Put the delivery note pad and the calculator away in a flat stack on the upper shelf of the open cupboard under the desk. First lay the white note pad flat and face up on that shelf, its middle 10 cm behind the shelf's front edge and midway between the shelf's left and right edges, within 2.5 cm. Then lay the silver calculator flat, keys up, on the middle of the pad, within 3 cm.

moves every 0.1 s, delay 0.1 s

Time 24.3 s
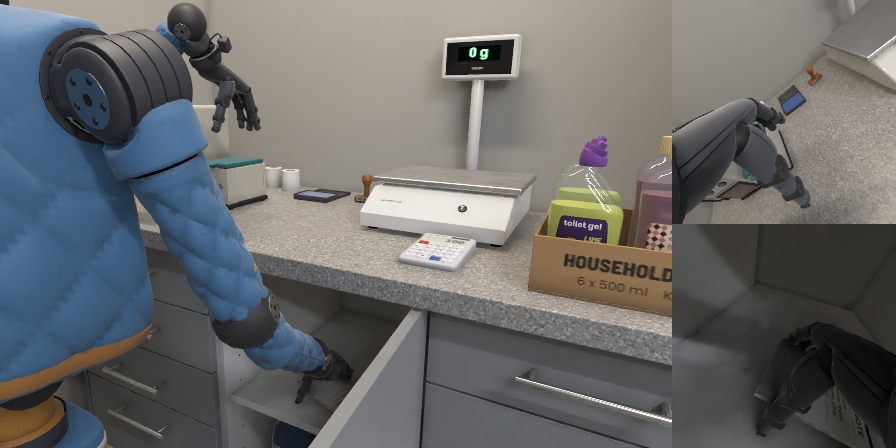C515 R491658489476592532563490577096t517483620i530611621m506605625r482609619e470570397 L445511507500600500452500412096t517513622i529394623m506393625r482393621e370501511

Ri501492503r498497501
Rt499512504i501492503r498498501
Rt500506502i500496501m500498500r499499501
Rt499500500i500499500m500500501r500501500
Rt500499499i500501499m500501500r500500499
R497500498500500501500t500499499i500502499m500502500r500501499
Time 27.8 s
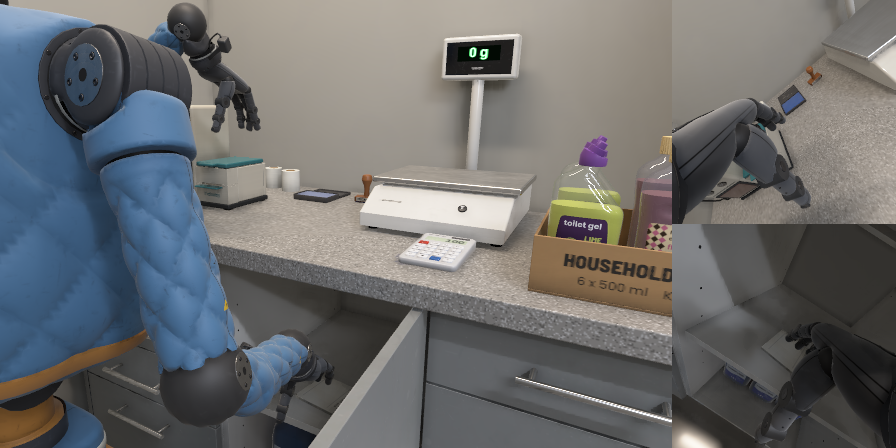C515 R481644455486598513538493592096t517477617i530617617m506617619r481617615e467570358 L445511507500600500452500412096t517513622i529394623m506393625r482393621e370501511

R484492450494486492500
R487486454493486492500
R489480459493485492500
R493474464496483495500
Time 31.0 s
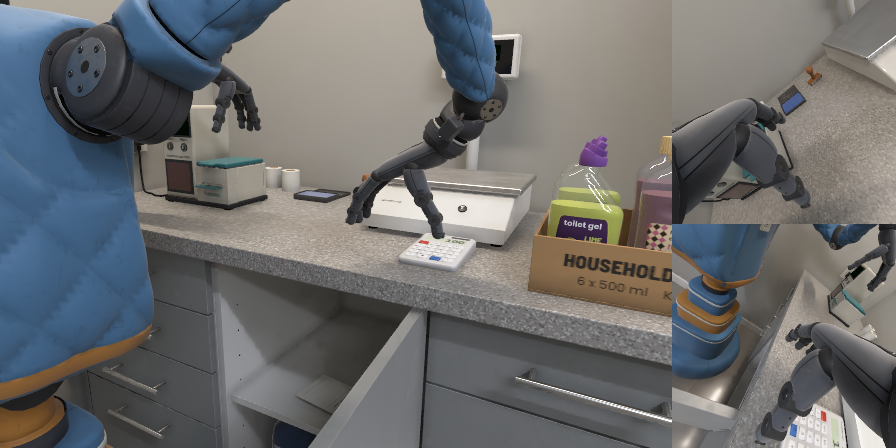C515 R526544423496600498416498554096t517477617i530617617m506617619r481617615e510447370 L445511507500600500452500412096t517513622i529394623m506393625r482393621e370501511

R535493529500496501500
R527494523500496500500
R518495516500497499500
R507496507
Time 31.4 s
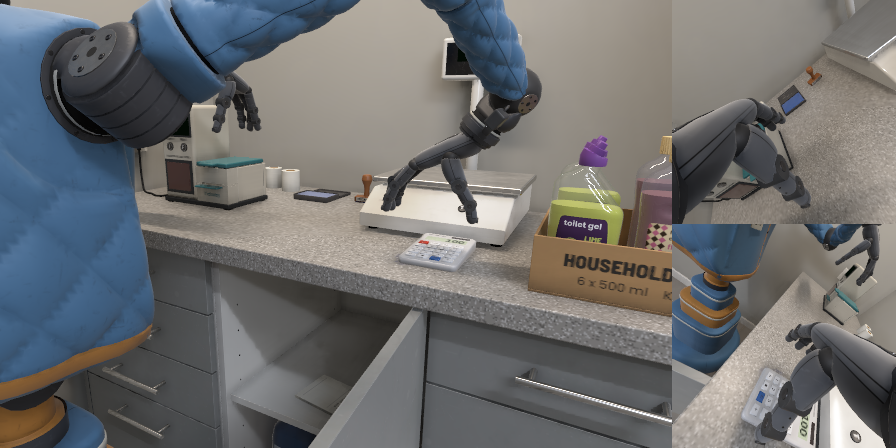C515 R540542435495600497412497548096t517477617i530617617m506617619r481617615e516456384 L445511507500600500452500412096t517513622i529394623m506393625r482393621e370501511

hold
hold
hold
R504509506i500499500m500499500r500499501
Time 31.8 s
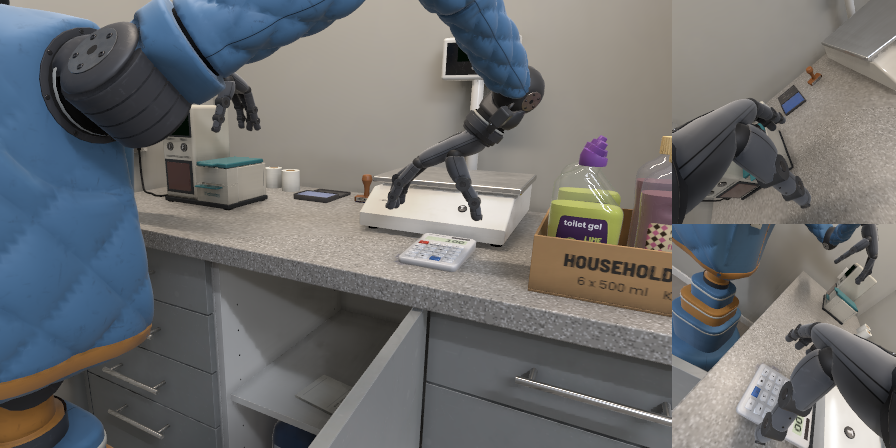C515 R541541436495600497412497547096t517477617i530617617m506617619r481617615e516458386 L445511507500600500452500412096t517513622i529394623m506393625r482393621e370501511

R509520511t500504501i500497501m500498500
R510528513t500501500i500499501m500499501
R509529512t500503502i500499501
R504526507t500499500
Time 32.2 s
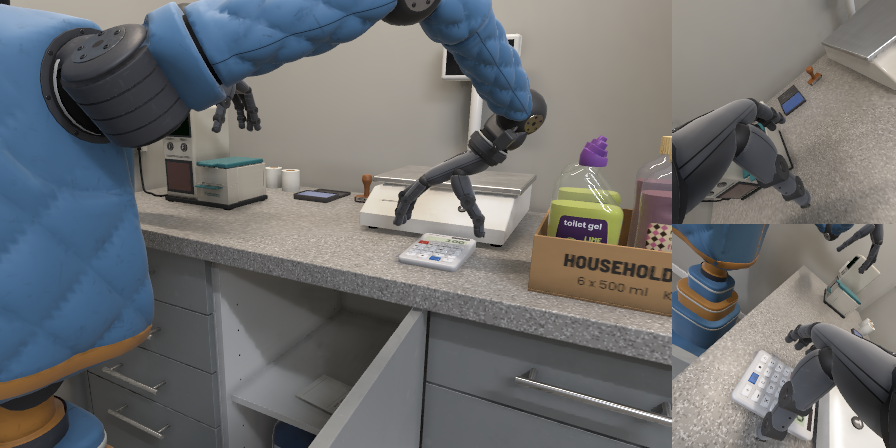C515 R545551441495600496412497548096t517479617i530615618m506616619r481616616e519465392 L445511507500600500452500412096t517513622i529394623m506393625r482393621e370501511

R500522502
R499516500t500499499
R499511500
hold
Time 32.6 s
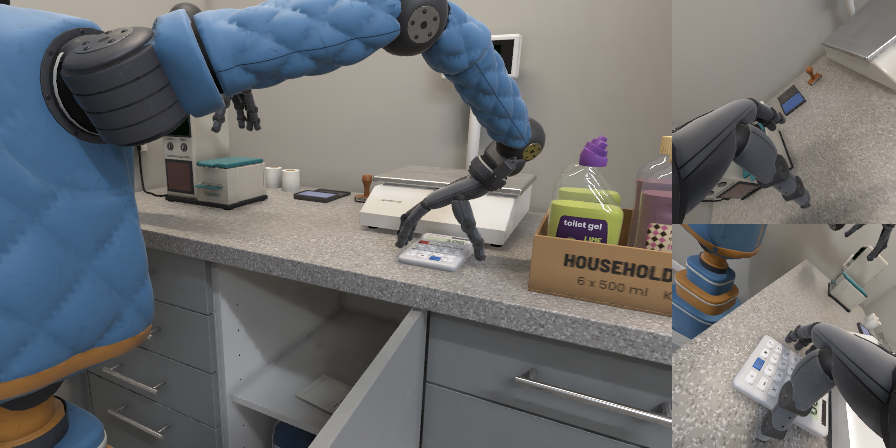C515 R546560442495600497412497548096t517479617i530615618m506616620r481616616e521473396 L445511507500600500452500412096t517513622i529394623m506393625r482393621e370501511

R498500499
hold
hold
Rt500503502i500498502m500496502r500496502
Rt500509505i499492505m500491505r501491505
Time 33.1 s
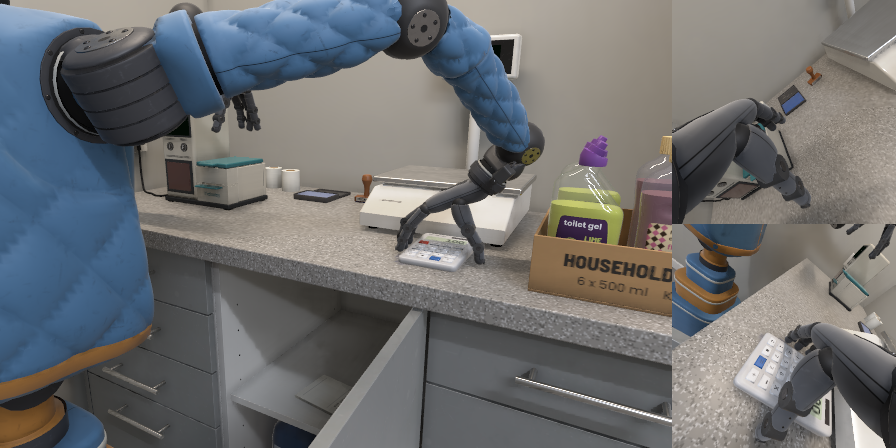C515 R546561442495600497412497548096t517478617i530615618m506616620r481616616e521474397 L445511507500600500452500412096t517513622i529394623m506393625r482393621e370501511

Rt500510505i499488506m500487504r501487505
Rt500506503i498485505m500488503r501488503
Rt500505502i500499500m500488501r501489501
Rt501500500m500493500r500495500
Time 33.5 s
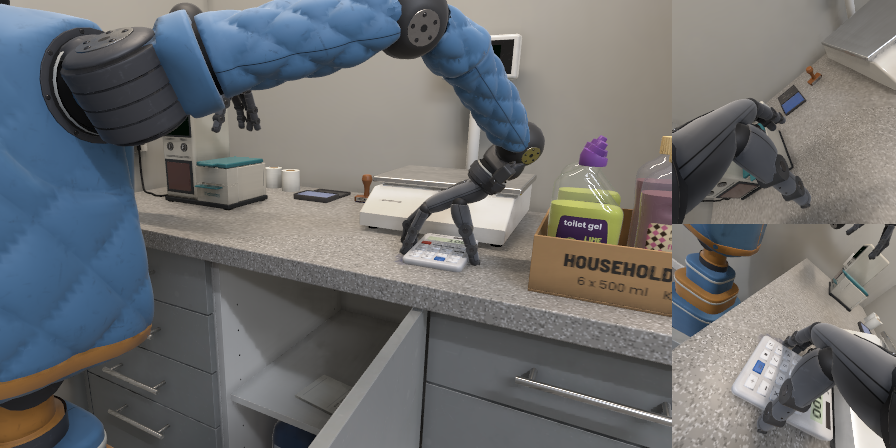C515 R546561442495600497412497548096t517486621i529602624m506604624r482603621e521474397 L445511507500600500452500412096t517513622i529394623m506393625r482393621e370501511

Rt500501500m500494500r500501500
Rt499508502i499492502m500498500r500499500
Rt499519505i499485504m500496501r500497501
Rt500529505i498480504m500492501r500496501
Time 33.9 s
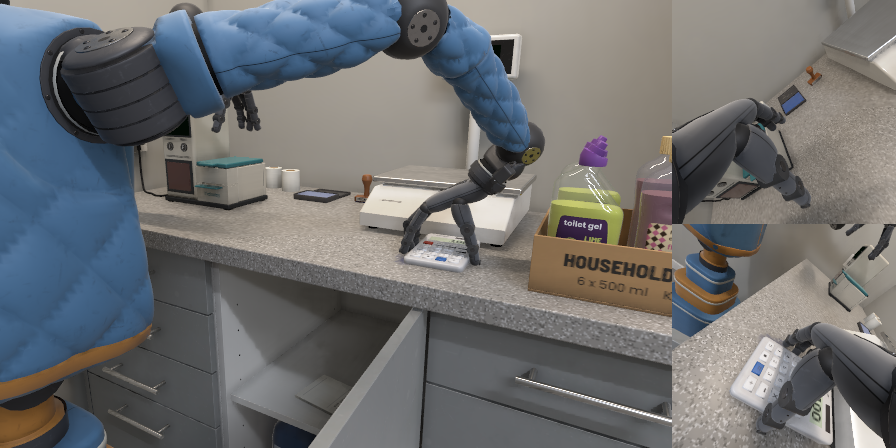C515 R546561442495600497412497548096t517486621i529606623m506601624r482602621e521474396 L445511507500600500452500412096t517513622i529394623m506393625r482393621e370501511

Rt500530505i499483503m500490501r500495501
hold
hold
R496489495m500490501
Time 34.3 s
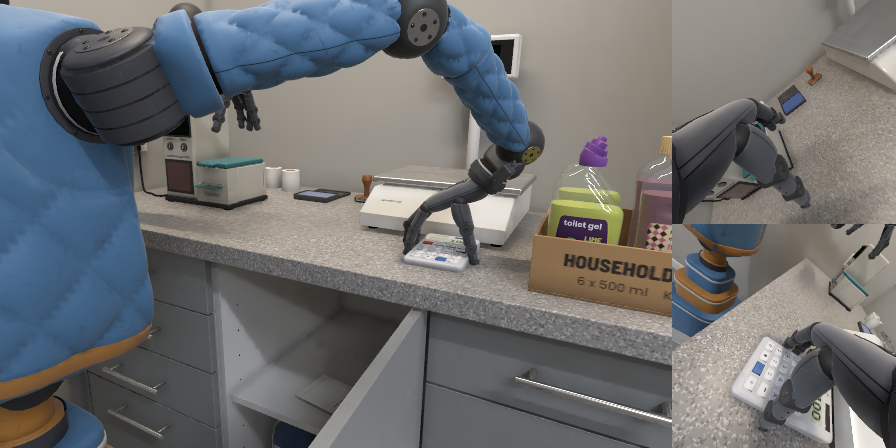C515 R546561442495600497412498548096t516488622i529601625m506601624r483602621e521474396 L445511507500600500452500412096t517513622i529394623m506393625r482393621e370501511

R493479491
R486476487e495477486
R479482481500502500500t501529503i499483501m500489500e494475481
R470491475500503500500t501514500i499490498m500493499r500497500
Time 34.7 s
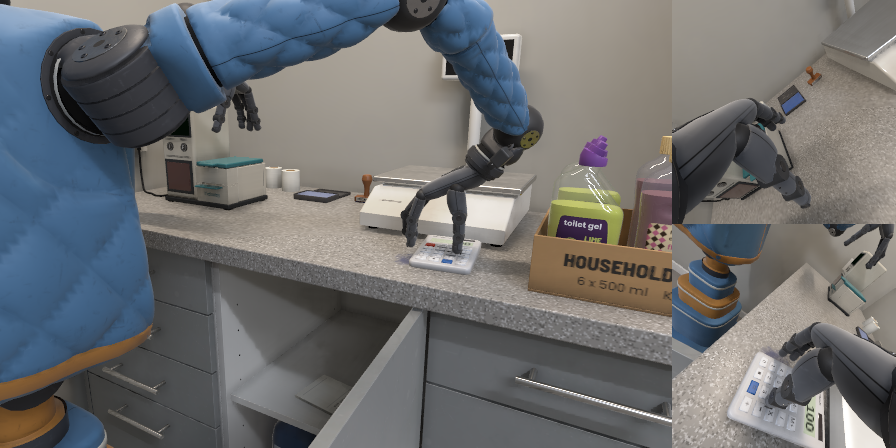C515 R542554437496600497412498548059t517513627i527586627m506592625r483597622e520467392 L445511507500600500452500412096t517513622i529394623m506393625r482393621e370501511

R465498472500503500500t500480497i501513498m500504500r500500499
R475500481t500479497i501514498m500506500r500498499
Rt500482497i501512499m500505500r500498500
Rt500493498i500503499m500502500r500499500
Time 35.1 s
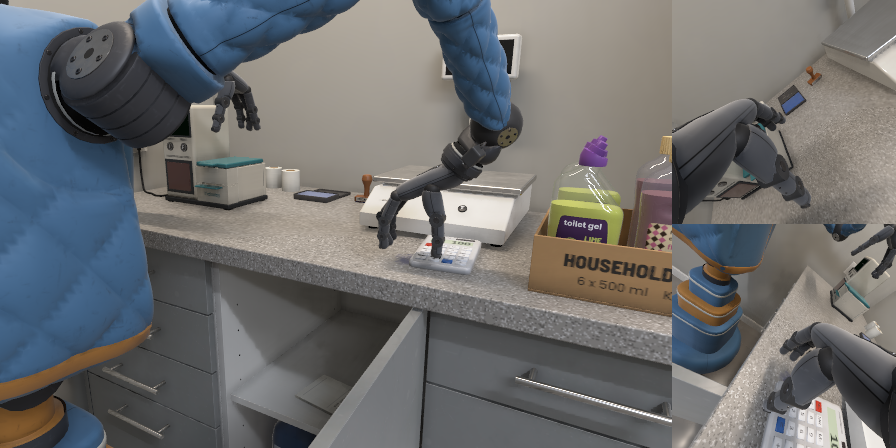C515 R531553428496600498414498551074t517503625i528593625m506593625r483595621e517457380 L445511507500600500452500412096t517513622i529394623m506393625r482393621e370501511

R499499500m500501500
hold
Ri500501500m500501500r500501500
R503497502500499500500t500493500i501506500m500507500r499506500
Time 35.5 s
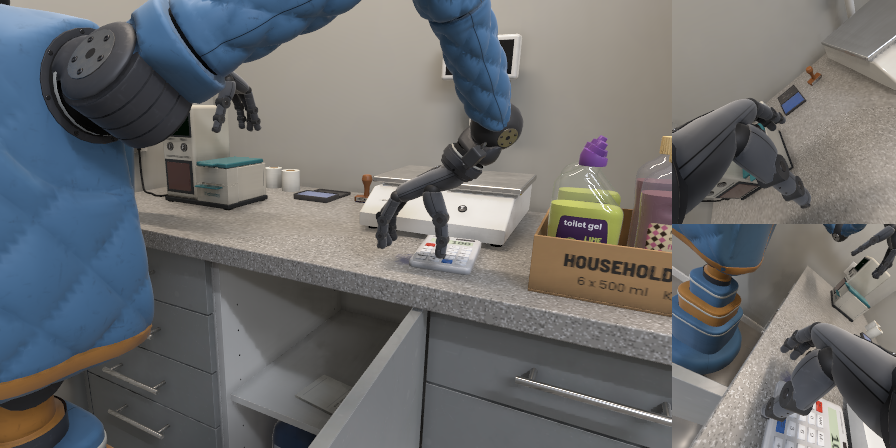C515 R532554428495600497414497551079t517499624i528594625m506594625r483595621e517457380 L445511507500600500452500412096t517513622i529394623m506393625r482393621e370501511

R508497505500498500500t500489499i501511499m500512500r499510500
R511497507500497500500t500485496i502515496m500516497r499514497
R512497507500497500500t500485494i501514494m500515495r499515495
R512496507500497500500t500489494i501509495m500510495r499511495
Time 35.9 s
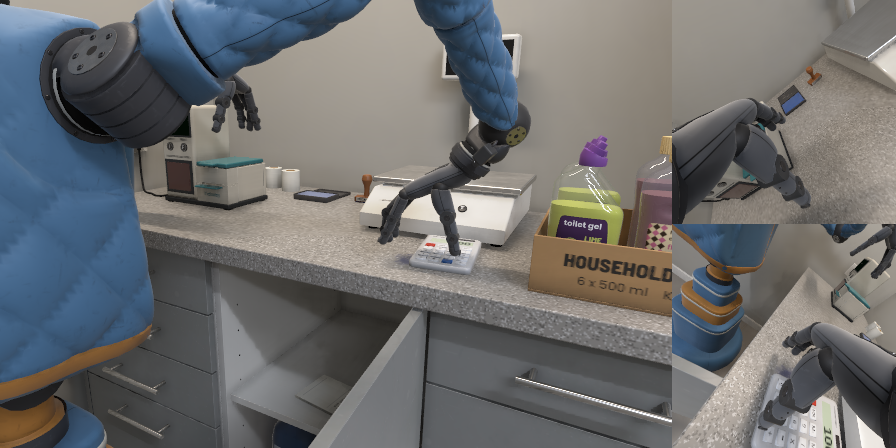C515 R537553431495600497412497548096t517484620i529608623m506611622r482609619e518460384 L445511507500600500452500412096t517513622i529394623m506393625r482393621e370501511

R512496507500497500500i501507496
R512497507500497499500i501505497
R512497508500497499500i500504497r500501500
R512496508500496500500i500504497
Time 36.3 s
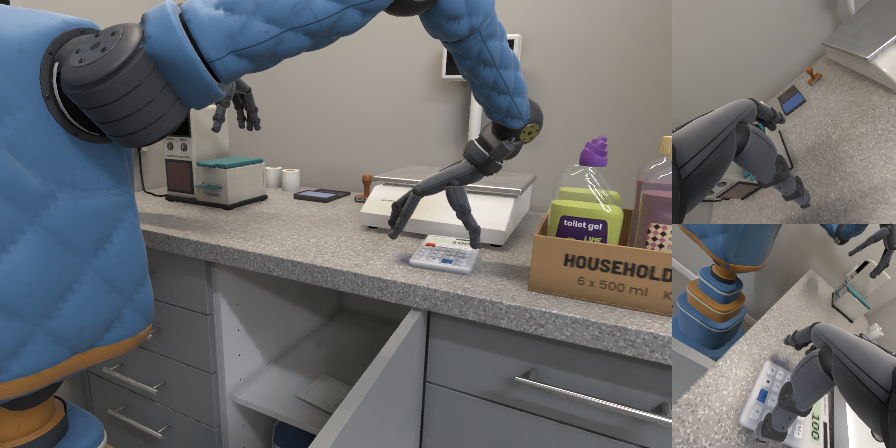C515 R542552434496600497410497544096t517479617i530611621m506616620r481615616e519463388 L445511507500600500452500412096t517513622i529394623m506393625r482393621e370501511

R512497507500496500500i500504497
R511500506500497500500i500504497
R510505506500498500500i500504497
R506512504i500504497
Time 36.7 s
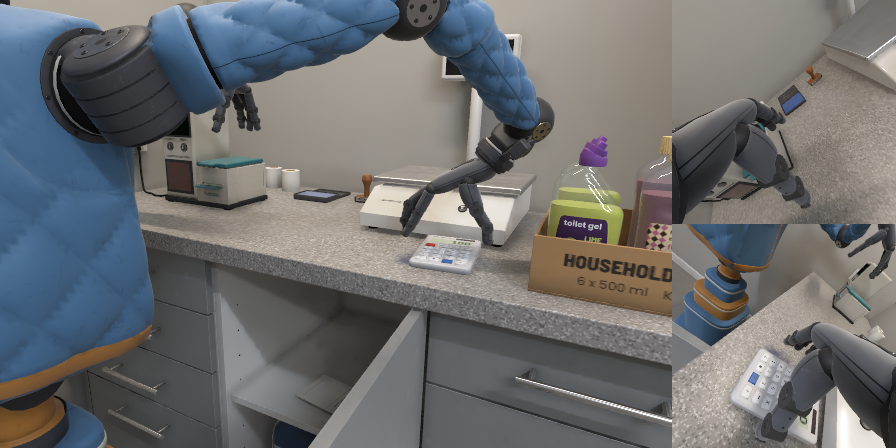C515 R547552438495600496408497539096t517479617i530611621m506616619r481616616e520469394 L445511507500600500452500412096t517513622i529394623m506393625r482393621e370501511

R502518501500499499500i500504497
R499517500i500504497
R498513499i500504497
R498506499i500503497
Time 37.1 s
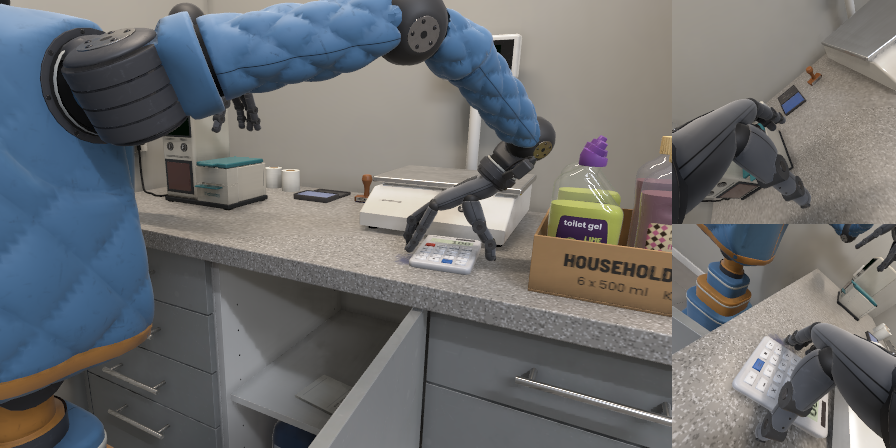C515 R549560439496600496408497538096t517479617i530611621m506616619r481616616e521475398 L445511507500600500452500412096t517513622i529394623m506393625r482393621e370501511

Ri500503497
Ri501504496
Ri501505495
Ri500503496
